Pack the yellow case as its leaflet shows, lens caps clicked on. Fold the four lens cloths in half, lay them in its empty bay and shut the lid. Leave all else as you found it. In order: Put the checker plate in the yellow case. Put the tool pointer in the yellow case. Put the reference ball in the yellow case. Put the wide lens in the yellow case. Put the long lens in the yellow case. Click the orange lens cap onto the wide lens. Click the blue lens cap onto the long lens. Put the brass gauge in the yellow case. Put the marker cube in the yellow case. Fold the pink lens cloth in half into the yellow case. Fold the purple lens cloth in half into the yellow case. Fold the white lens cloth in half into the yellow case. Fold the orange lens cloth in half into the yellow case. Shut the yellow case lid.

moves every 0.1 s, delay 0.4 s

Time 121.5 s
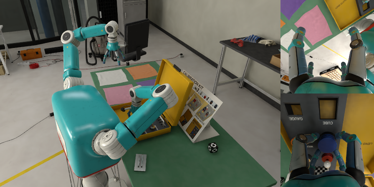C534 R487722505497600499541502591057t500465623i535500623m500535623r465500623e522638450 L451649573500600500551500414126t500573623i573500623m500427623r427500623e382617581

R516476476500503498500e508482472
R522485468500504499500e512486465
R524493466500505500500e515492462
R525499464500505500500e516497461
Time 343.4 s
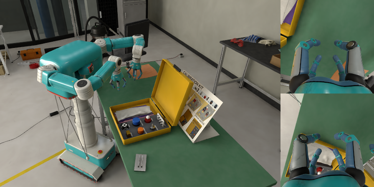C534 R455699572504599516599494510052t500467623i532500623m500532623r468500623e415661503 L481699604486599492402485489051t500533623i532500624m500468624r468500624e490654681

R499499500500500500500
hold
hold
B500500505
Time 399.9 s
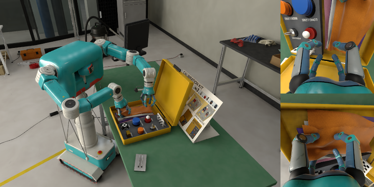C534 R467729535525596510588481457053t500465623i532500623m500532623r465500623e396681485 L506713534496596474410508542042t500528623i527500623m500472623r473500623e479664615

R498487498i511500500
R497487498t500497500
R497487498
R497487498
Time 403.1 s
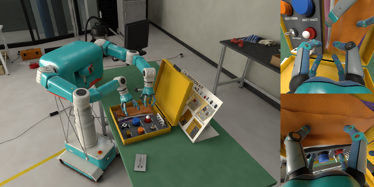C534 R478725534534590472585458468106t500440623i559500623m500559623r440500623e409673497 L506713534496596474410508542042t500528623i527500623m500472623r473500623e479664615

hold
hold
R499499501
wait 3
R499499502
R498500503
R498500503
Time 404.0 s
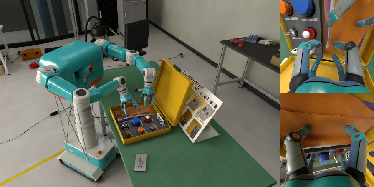C534 R478725534534590472585458468105t500440623i559500623m500559623r440500623e409673497 L506713534496596474410508542042t500528623i527500623m500472623r473500623e479664615

R498499504
R498499504
R498499504t500499500
R498499504
R498499503
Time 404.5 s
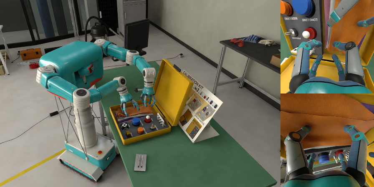C534 R478725535534590472585458468105t500441623i559500623m500559623r440500623e409674497 L506713534496596474410508542042t500528623i527500623m500472623r473500623e479664615

R499499502
hold
hold
hold
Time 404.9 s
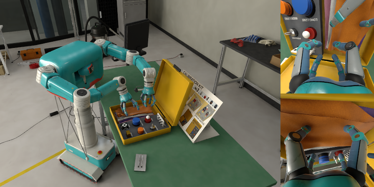C534 R477725537534590472585458468105t500441623i559500623m500559623r440500623e410674498 L506713534496596474410508542042t500528623i527500623m500472623r473500623e479664615

R499499502t500498500
R499499503
R498498504
R498499504
R499499504
R499499504
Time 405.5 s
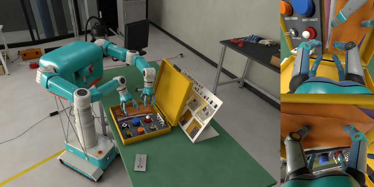C534 R477725537534590472585458468105t500440623i559500623m500559623r440500623e410674498 L506713534496596474410508542042t500528623i527500623m500472623r473500623e479664615

R499498505
R499498504
R499499503
R499499501t500500499
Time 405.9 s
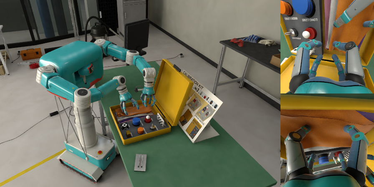C534 R477726539534590472585458468106t500440623i559500623m500559623r440500623e411674499 L506713534496596474410508542042t500528623i527500623m500472623r473500623e479664615

Rt500501500
hold
hold
R499495500
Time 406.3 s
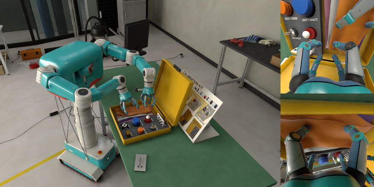C534 R476725540534590472585458468107t500439623i559500623m500559623r440500623e411674500 L506713534496596474410508542042t500528623i527500623m500472623r473500623e479664615

R498491500
R498486499
R497484499m500499500
R495486498503500500500t500505501i494500501m500493501r506500501
R493489498506500501500t500503500i497500500m500497500r502500500
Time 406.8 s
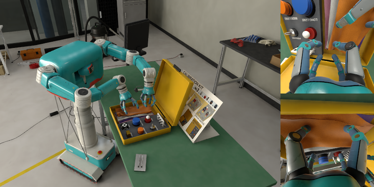C534 R476725540534590472585458468106t500440623i559500623m500559623r440500623e411674500 L506713534496596474410508542042t500528623i527500623m500472623r473500623e479664615

R492491498510500501500t500504500i494500500m500495500r505500500
R492493499512500501500t500508500i487500500m500488500r512500500
R491494499513500502500t500499500i499500500m500499500r500500499
R490495499513500502500t500505500i492500500m500491500r508500500
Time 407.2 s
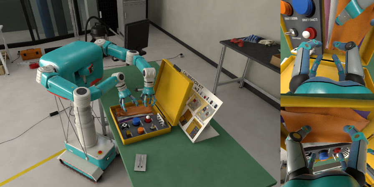C534 R475719539534591475585459467100t500443624i557500624m500556624r443500624e410672498 L506713534496596474410508542042t500528623i527500623m500472623r473500623e479664615

R490495499513500501500t500499499i503500499m500503499r498500499
R490496499514499501500t500502500i495500500m500495500r506500500
R491496498514499502500t500508500i488500499m500488499r513500499
R492496498513500502500t500503500i501500500m500501500r501500500
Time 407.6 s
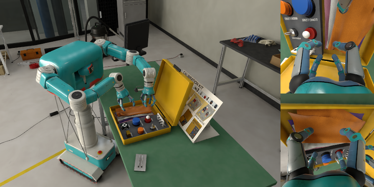C534 R472717539532594489586466462088t500448624i549500624m500549624r450500624e406673492 L506713534496596474410508542042t500528623i527500623m500472623r473500623e479664615

R493498499513500502500i504500500r496500500
R493499499513500503500r493500500
R495500498513500504500
R497502498512500504500
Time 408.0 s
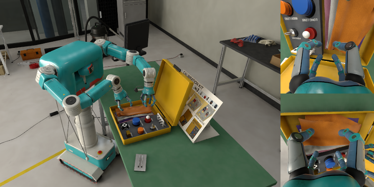C534 R467716539530595511587478456077t500452623i543500623m500542623r457500623e399677486 L506713534496596474410508542042t500528623i527500623m500472623r473500623e479664615

R498503499510500504500
R499501499507500503500
hold
R499499501501500500500
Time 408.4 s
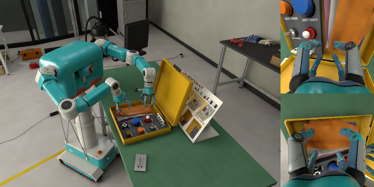C534 R465715539527593527588488453084t500451623i549500623m500549623r451500623e394681482 L506713534496596474410508542042t500528623i527500623m500472623r473500623e479664615

hold
hold
R499498500
R498497502
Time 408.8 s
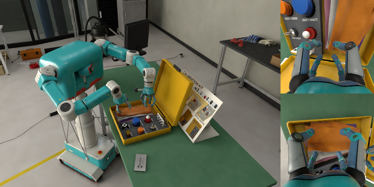C534 R465717538523590537588497452085t500451623i549500623m500549623r451500623e392684482 L506713534496596474410508542042t500528623i527500623m500472623r473500623e479664615

R497496504
R497496505
R497496504
R497498504
R497500504
R497502504
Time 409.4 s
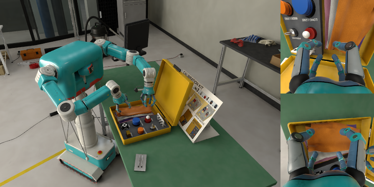C534 R464716539523590537588497452085t500451623i549500623m500549623r451500623e392684482 L506713534496596474410508542042t500528623i527500623m500472623r473500623e479664615

R497503503
R498504501
R499504500
R500504499
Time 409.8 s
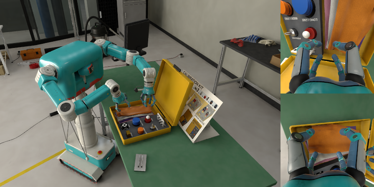C534 R463716541523590537588497452085t500451623i549500623m500549623r451500623e392684482 L506713534496596474410508542042t500528623i527500623m500472623r473500623e479664615

R500504498
R500503497
R500503497
R501503498
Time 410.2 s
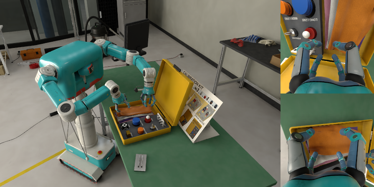C534 R463718541523590537588497452085t500451623i549500623m500549623r451500623e392685482 L506713534496596474410508542042t500528623i527500623m500472623r473500623e479664615

R501503497
R500503497
R500503497
R500503497
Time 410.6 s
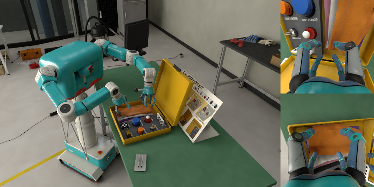C534 R463720540523590537588497452085t500451623i549500623m500549623r451500623e391686482 L506713534496596474410508542042t500528623i527500623m500472623r473500623e479664615

R501503497
R501503497
R501503497
R500503497
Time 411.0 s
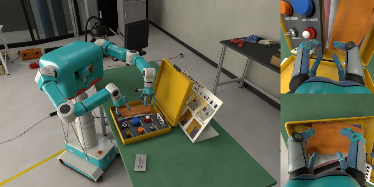C534 R464722539523590537588497452085t500451623i549500623m500549623r451500623e390687482 L506713534496596474410508542042t500528623i527500623m500472623r473500623e479664615

R500502497
R500501498
hold
hold
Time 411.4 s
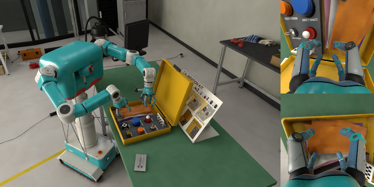C534 R464724537523590537588497452085t500451623i549500623m500549623r451500623e390688482 L506713534496596474410508542042t500528623i527500623m500472623r473500623e479664615

hold
hold
R500496501 L499496501
R500494501 L498494502
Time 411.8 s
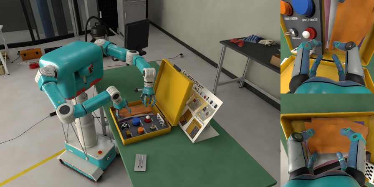C534 R465725536523590537588497452085t500451623i549500623m500549623r451500623e390688482 L506713534496596474410508542042t500528623i527500623m500472623r473500623e479664615

R499492501 L497491504499500499500
R499490500 L496489505
R499487500e502491497 L495486506500500500500
R499485500 L495484507
R500484499 L494485509
R500483498t500498500i502500500m500502500r498500500 L493487511t500503500i503500500m500497500r497500500
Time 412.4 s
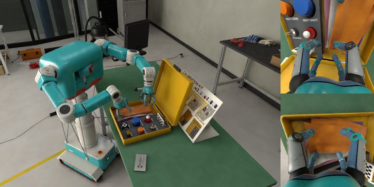C534 R465723536523590537588497452085t500451623i549500623m500549623r451500623e390687482 L505711535497596473410509542042t500528623i527500623m500472623r473500623e480663617

R500481496501504499500 L491488515502497501500
R501479495502507498500t500496500i504500500m500504500r496500500 L490489518503495502500t500504500i505500500m500495500r495500500
R502477494502508497500 L488491522504494502500t500503500
R502476494502509497500t500497500i504500500m500504500r496500500 L487493524504494503500t500504500i505500500m500496500r495500500
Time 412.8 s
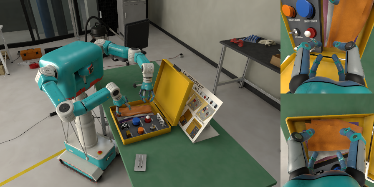C534 R465718536523590537588497452085t500451623i549500623m500549623r451500623e391684481 L503705538497596473410509542042t500528623i527500623m500472623r473500623e483661621

R502476493502509497500t500497500 L487493525504494503500t500504500i504500500m500496500r496500500
R501477492502509497500t500497500i503500500m500503500r497500500 L487493525504494502500t500504500i504500500m500496500r496500500
R502476492502509497500t500497500i503500500m500503500r497500500 L487493525505494502500t500504500i504500500m500495500r496500500
R502475493502509497500t500497500i503500500m500503500r497500500 L487493525505494503500t500504500i504500500m500496500r496500500
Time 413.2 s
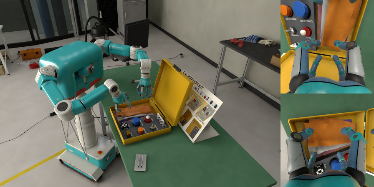C534 R465711534527589537584497447091t500448623i552500623m500552623r448500623e390681479 L500702544497597476408506538049t500531623i531500623m500469623r469500623e487659629

R502476492502509497500t500497500i504500500m500504500r496500500 L487493524504494503500t500505500i505500500m500495500r495500500
R502476492502509497500t500497500 L487494525504494503500m500496500
R502476493502509497500t500497500i504500500m500504500r496500500 L487494525504494503500t500505500i506500500m500495500r494500500
R501476493502509497500t500497500r497500500 L488494525504494502500m500496500
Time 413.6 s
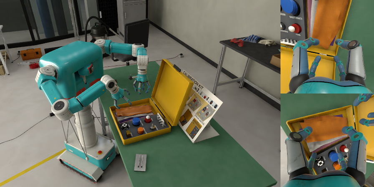C534 R467701531536587535576495435097t500444623i555500624m500555623r445500623e388677476 L495699555496598481404501530058t500536623i536500623m500464623r464500623e490658637

R502476492502509497500t500497500i504500500m500504500r496500500 L488494525504494502500t500505500i506500500m500494500r494500500
R502476491502509497500t500497500 L488495526504494502500m500496500r496500500
R503476491502510497500t500497500i503500500m500503500r497500500 L489496527502493501500t500505500i505500500m500494500r495500500
R503476491503510496500t500497500i503500500m500503500r497500500 L489497528501493501500m500496500
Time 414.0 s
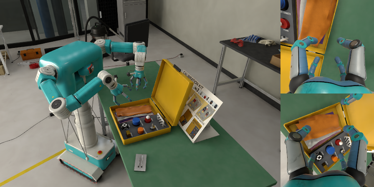C534 R468690527545583532565494424106t500440623i559500624m500559624r441500623e387673475 L489697567493599488402495520070t500542623i541500623m500459623r459500623e492657646

R503476490503510496500 L489498528500493501500t500506500i506500500m500494500r494500500
R503475490502510497500t500497500i503500500m500503500r497500500 L490498527500493500500t500503500i504500500m500497500r496500500
R503475490502511497500 L490498528500493500500t500505500i506500500m500494500r494500500
R503476490502511497500t500497500i503500500m500503500r497500500 L490498528500493500500t500503500i503500500m500497500r497500500
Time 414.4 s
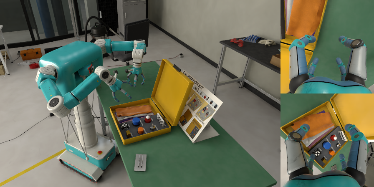C534 R469681523552581528555494417113t500437623i563500624m500563624r437500623e386669474 L485696577492599492401493511079t500546623i546500623m500454623r454500623e493656654

R503476489502510496500 L489499528501493500500t500506500i506500500m500494500r494500500
R504476490502510496500t500498500i502500500m500502500r498500500 L490499528501494500500t500503500i503500500m500497500r497500500
R503476490502510497500 L490499528500494500500t500506500i506500500m500494500r494500500
R503475490502511497500t500498500i502500500m500502500r498500500e500485500 L490498529500493500500t500502500i502500500m500498500r498500500
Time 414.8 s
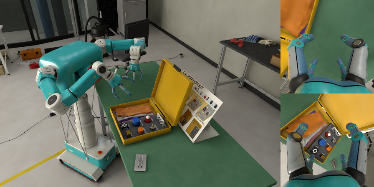C534 R471670518561576522539495408121t500433623i567500624m500567623r433500623e385665473 L481695591492599491400492499091t500552623i552500623m500448623r448500623e493655667

R503476490503511496500e498486499 L490498528500493501500t500506500i506500500m500494500r494500500
R503476490503510496500t500498500i502500500m500502500r498500500e501489501 L490498527500493500500t500502500i502500500m500497500r498500500
R503479491502509497500e501491501 L491499524500494500500t500505500i506500500m500494500r494500500
R503482494501507498500t500499500i501500500m500501500r499500500 L493499520500495500500t500502500i503500500m500497500r497500500
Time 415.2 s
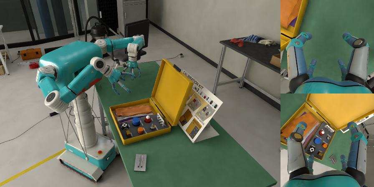C534 R473660513567573514525496403126t500430623i569500623m500570623r430500623e386660473 L477695603494599490401493489101t500557623i557500623m500443623r443500623e491654679

R502487495501505498500 L494499516501496501500t500504500i504500500m500496500r496500500
R501490496501504498500 L495498511
L497499505500499500500i502500500
R499497500 L499499502r499500500
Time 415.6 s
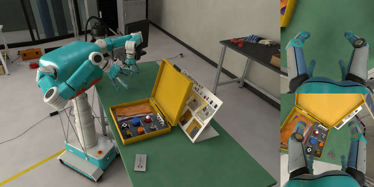C534 R475651509572569507510499400126t500428623i572500623m500572623r428500623e386655473 L474695614495599489402492479111t500562623i562500623m500438623r438500623e487651691

hold
hold
hold
Ri504500498r496500498
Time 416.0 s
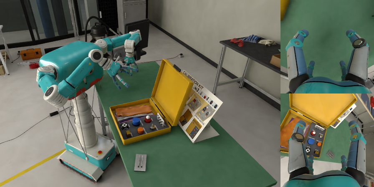C534 R476647507574567503504500400126t500427623i572500623m500573623r427500623e386653473 L472695619494599490403492475119t500566623i566500623m500434623r434500623e484650696

Ri512500494r489500495
Ri517500491r483500491
Ri512500493r481500488
Ri511500492r487500490
Ri508500494r492500493
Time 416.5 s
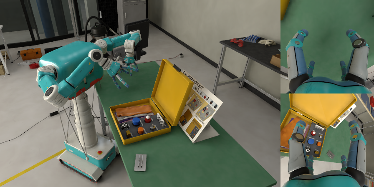C534 R476647507574567503504500400126t500427623i573500623m500573623r427500623e386653473 L472695619494599490403492475119t500566623i566500623m500434623r434500623e484650696

Ri508500494r497500497
Rr497500497
B500500501
B500500509
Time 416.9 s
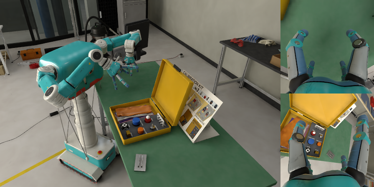C534 R476647507574567503504500400126t500427623i589500615m500573623r407500612e386653473 L472695619494599490403492475119t500566623i566500623m500434623r434500623e484650696

B500500525
R499498502 B500500544
R500498503 L499499502 B500502556
B500503563
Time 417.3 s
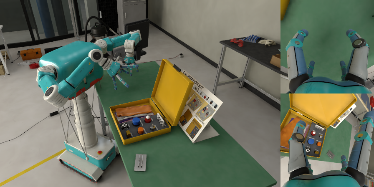C534 R476647507574567503504500400126t500428623i596500609m500573623r407500612e386653473 L472695619494599490403492475119t500566623i566500623m500434623r434500623e484650696

L500499501 B500505564
B500507560
B500510549
B500512533
